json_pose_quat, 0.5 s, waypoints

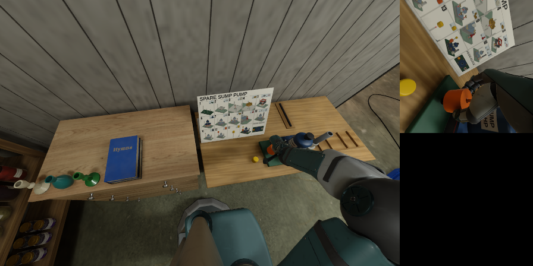R 391 460 946, 40 -5 -91, 12 99 0, 45, tips 16 15 124, 24 76 126, 6 75 125. Base. Head 83 62. Camera -52 237 1635, 6 47 -88, 99 -12 0
{"arm": {"position": [0.391, 0.460, 0.946], "rotation": [0.207, 0.057, 0.977, -0.012], "gripper": 0.045, "thumb": [0.016, 0.015, 0.124], "index": [0.024, 0.076, 0.126], "middle": [0.006, 0.075, 0.125]}, "base": [0.000, 0.000, 0.000], "head": [1.451, 1.081]}

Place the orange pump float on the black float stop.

{"arm": {"rotation": [0.206, 0.057, 0.977, -0.013], "gripper": 0.051, "thumb": [0.015, 0.011, 0.124], "index": [0.024, 0.080, 0.126], "middle": [0.006, 0.078, 0.125]}}
